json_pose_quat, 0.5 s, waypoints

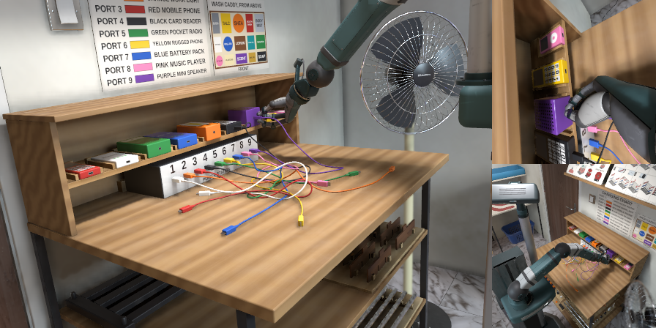R 76 794 923, -39 91 -16, 56 9 -82, 0, tips 17 43 122, 23 52 123, 3 55 125. Base. Camera -987 6 1117, 75 61 -25, 61 -79 -8
{"arm": {"position": [0.076, 0.794, 0.923], "rotation": [0.645, -0.671, -0.362, -0.059], "gripper": 0.000, "thumb": [0.017, 0.043, 0.122], "index": [0.023, 0.052, 0.123], "middle": [0.003, 0.055, 0.125]}, "base": [0.000, 0.000, 0.000]}

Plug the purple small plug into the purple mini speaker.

{"arm": {"position": [0.075, 0.802, 0.923], "rotation": [0.651, -0.671, -0.350, -0.055], "thumb": [0.018, 0.069, 0.107], "index": [0.021, 0.042, 0.118], "middle": [0.005, 0.039, 0.116]}}
